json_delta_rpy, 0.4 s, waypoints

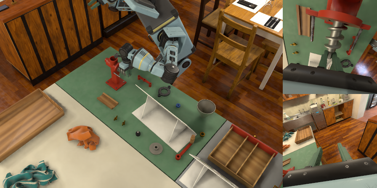R 501 -283 366, 90 16 -40, 17 -98 0, 50. L 402 351 193, -3 6 -100, -88 -47 0, 16. Base. Camera 744 1589 1501, -21 -61 -76, -94 33 0

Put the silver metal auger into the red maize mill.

{"right": {"position": {"x": 0.3, "y": -1.3, "z": -0.9}, "rotation": {"roll": -0.2, "pitch": 0.3, "yaw": 0.5}}, "left": {"position": {"x": 0.5, "y": -2.0, "z": 0.1}, "rotation": {"roll": -0.4, "pitch": -0.2, "yaw": -0.4}, "grip": 0.00}, "base": {"forward": 0.0, "left": 0.1, "turn_left": 0.0}}
